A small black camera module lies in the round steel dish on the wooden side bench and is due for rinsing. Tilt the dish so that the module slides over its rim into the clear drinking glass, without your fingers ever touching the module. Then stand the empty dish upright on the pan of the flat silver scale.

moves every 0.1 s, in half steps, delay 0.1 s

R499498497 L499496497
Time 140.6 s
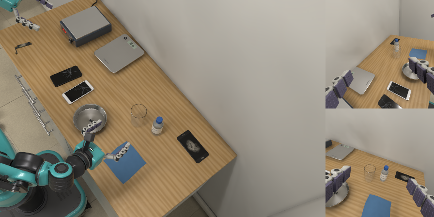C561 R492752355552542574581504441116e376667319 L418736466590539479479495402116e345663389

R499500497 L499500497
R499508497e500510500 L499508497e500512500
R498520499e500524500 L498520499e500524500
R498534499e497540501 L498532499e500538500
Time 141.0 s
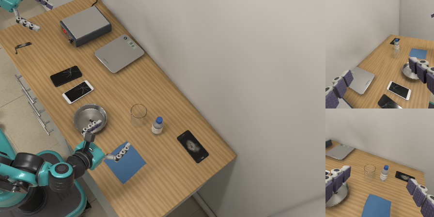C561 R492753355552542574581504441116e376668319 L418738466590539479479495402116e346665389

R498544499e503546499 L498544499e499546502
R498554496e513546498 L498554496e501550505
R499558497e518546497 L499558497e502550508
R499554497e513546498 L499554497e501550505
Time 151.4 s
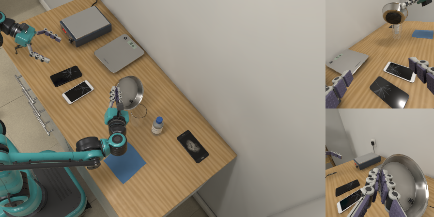C561 R490775412489517598593537504005e411715319 L418787466590539479479495402116e345714388

R499496497502500501500
hold
R498496499
hold
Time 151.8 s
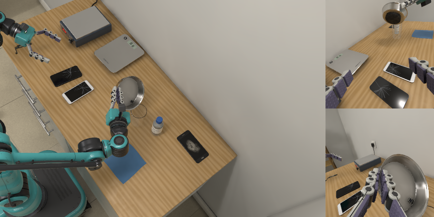C561 R490775412489517598592538504005e411715319 L418787466590539479479495402116e345714388

hold
hold
R498494499
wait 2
R498496499
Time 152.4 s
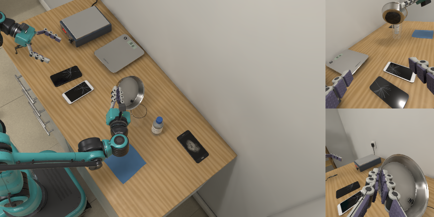C561 R490775412489517598592538504005e411715319 L418787466590539479479495402116e345714388

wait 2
R504492493508500507500
R511490485515500514500
R519488479522500522500
R524488475526500527500
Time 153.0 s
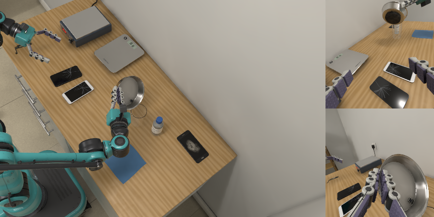C561 R491774411488511599590543506005e415716320 L418787466590539479479495402116e345714388

R525488473527500529500
R526490471527500529500
R526490471527500529500
R528488472527500529500
